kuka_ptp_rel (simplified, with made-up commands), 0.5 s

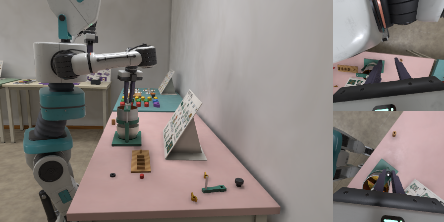R joints 98 15 -90 101 -79 81 -14, 387 39 204, -3 17 -98, 99 15 0, 21. L joints 146 47 -89 130 146 -97 81, 207 160 387, 0 1 -100, 10 99 1, 46. Torso joints 384. Base. Camera -62 -1310 474, 45 87 -23, 89 -45 4

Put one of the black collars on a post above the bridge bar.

R: PTP_REL {A1 0.08, A2 0.03, A3 0.08, A4 0.05, A5 0.11, A6 0.09, A7 0.05}
R: GRIP(35.8)
